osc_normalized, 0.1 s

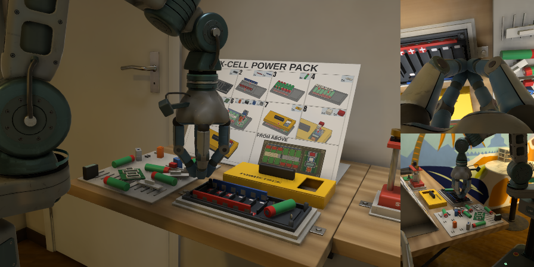R 395 -329 861, 0 0 -100, 95 31 0, 3, tips 0 -11 159, 11 0 159, 0 11 159, -11 0 159. Base. Camera -248 -485 1095, 94 23 -24, 24 -97 2

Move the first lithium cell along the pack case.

[-0.034, -0.095, 0.023, -0.001, 0.000, -0.038, 1.00, 0.000, -0.012, -0.001, 0.014, 0.000, 0.004, 0.000, 0.015, 0.006, -0.014, 0.000, 0.004, 0.000, 0.000, 0.000]
